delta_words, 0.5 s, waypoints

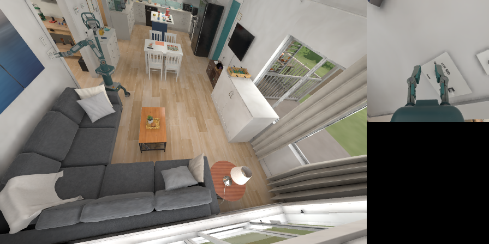R -1837 1260 2017, -88 14 -45, -36 -80 48, 29. Base. Camera 2464, 14 78 60, 98 -18 0

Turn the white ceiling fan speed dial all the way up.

R left 27 down 22 away 40 tipaway 15 cw 15 tipleft 12 B500500500
